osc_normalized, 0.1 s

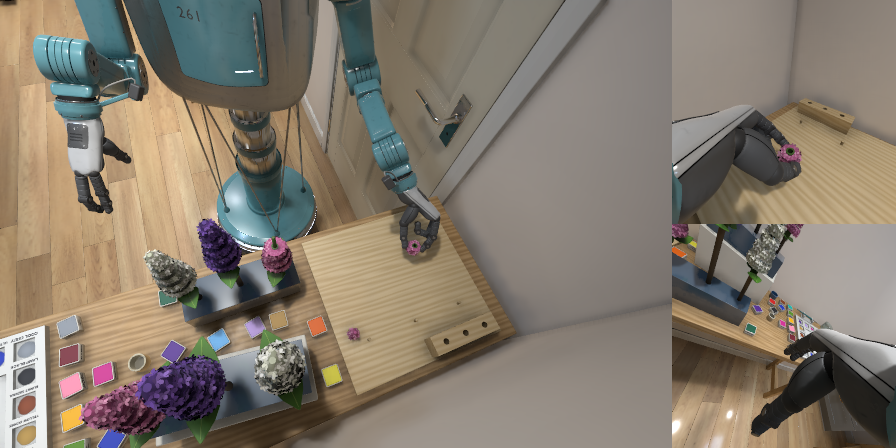R 416 -162 172, 0 0 -100, 100 0 0, 96, tips 15 -12 123, 21 106 124, 4 106 125. L 439 480 72, 70 -7 -71, -10 -99 0, 14, tips 15 -27 124, 16 -67 125, 7 -44 69. Base. Camera 751 249 761, -45 6 -89, -7 99 10

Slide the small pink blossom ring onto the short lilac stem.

[0.000, 0.000, 0.000, 0.000, 0.000, 0.000, -1.00, 0.000, 0.000, 0.000, 0.000, 0.000, 0.000, 0.000, 0.000, 0.000, 0.030, -0.116, 0.094, 0.002, 0.002, -0.042, 1.00, 0.000, 0.000, 0.000, 0.000, 0.000, 0.000, 0.000, 0.000, 0.000, 0.000, 0.000, 0.000]
